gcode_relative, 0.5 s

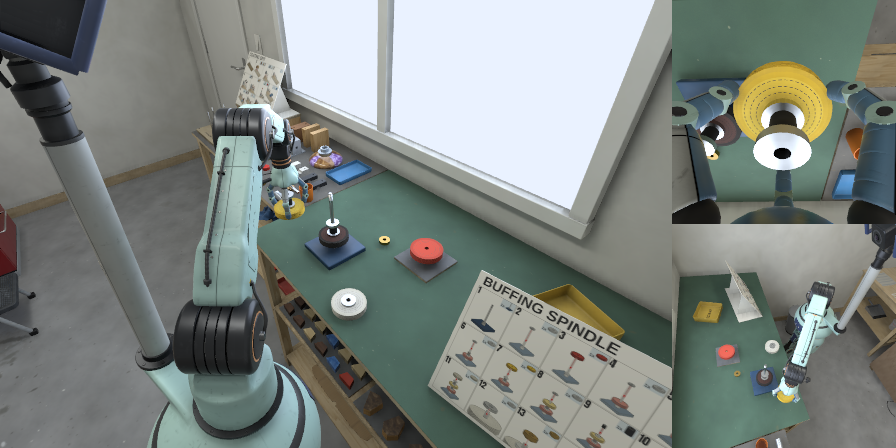R 486 394 146, 0 0 -100, 72 70 -1, 93, tips 0 -56 147, 47 26 147, -47 26 147. Base. Camera -147 -400 824, 58 54 -61, 64 -76 -6

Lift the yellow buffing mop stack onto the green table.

G91 G1 X-6.2 Y20.9 Z-91.6 A0.0 B0.0 C0.0 S78.2
